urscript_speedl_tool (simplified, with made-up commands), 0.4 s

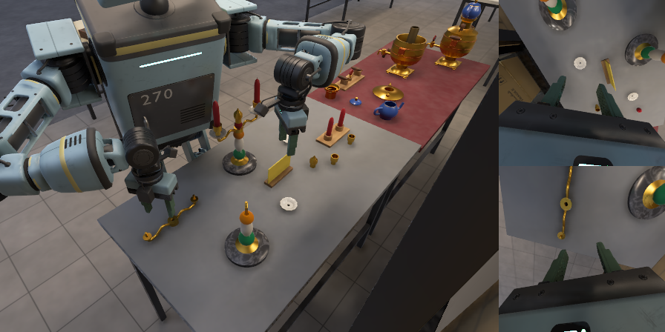R -235 633 517, 0 100 0, 97 0 -23, 54. L 102 533 667, 0 100 0, -24 0 97, 59. Base. Camera 1565, 0 68 73, 100 0 0

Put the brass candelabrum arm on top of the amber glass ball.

right: speedl(in_tool([0.127, -0.045, 0.154, -0.01, -0.02, 0.69]), a=5)
right: rq_move(129)
left: speedl(in_tool([-0.027, 0.022, -0.015, 0.00, 0.00, 0.00]), a=5)
left: rq_move(119)
set_base([0.000, 0.000, 0.000])
